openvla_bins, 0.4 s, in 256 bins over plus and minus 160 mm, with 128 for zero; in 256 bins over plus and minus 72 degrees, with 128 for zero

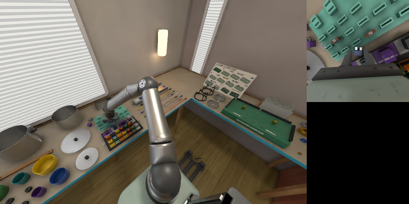R -352 175 876, -18 61 77, 97 -3 25, 36. Base. Camera 773, 0 -73 -68

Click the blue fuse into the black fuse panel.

129 130 131 124 136 139 83 128 128 128
